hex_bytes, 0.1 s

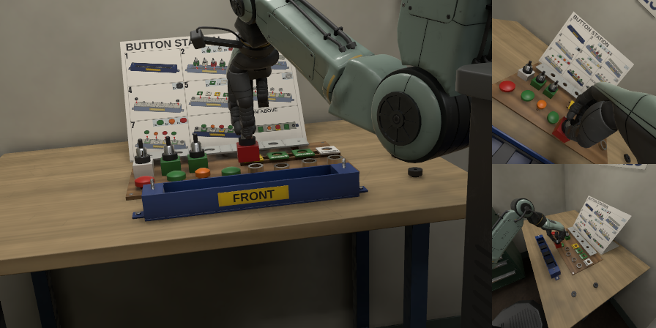R -15 222 959, 0 100 1, -13 -1 99, 11, tips 20 43 148, 31 73 149, 7 74 149, -13 52 67. Base. Camera 331, -2 29 96, 100 7 0

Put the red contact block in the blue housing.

7A96E77EE800800800FED800800800800800800800800800800800800800800800
